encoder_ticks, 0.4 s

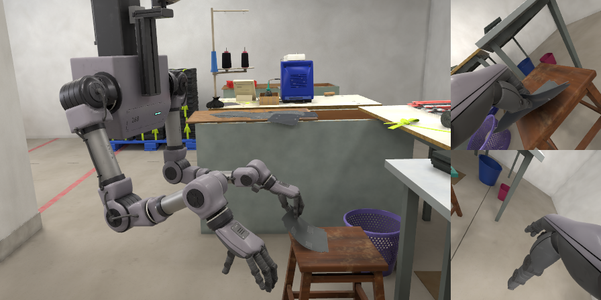R joints 15 3 102 3 -81 1, 553 -286 643, 0 0 -100, 100 0 0, 96, tips 15 -12 123, 26 105 124, 5 106 125, -16 106 122, -40 102 103. L joints -4 -2 101 -7 -43 6, 513 269 554, 29 2 -96, -95 -8 -29, 0, tips 13 -41 125, 21 -52 126, 5 -53 126, -11 -47 122, -28 -48 109. Torso joints 222. Base. Camera 854 -1012 1147, -42 87 -25, 90 43 -3
2222,2082,3213,2080,1130,2055,96,15,-12,123,26,105,124,5,106,125,-16,106,122,-40,102,103,2004,2020,3194,1967,1556,2114,0,13,-41,125,21,-52,126,5,-53,126,-11,-47,122,-28,-48,109,222,0,0,2048

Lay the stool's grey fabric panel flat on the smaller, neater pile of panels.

2222,2080,3213,2079,1130,2055,96,15,-12,123,26,105,124,5,106,125,-16,106,122,-40,102,103,2117,2091,3291,2070,1286,2078,0,16,-57,119,20,-42,123,5,-47,123,-11,-47,122,-28,-49,109,222,0,0,2048
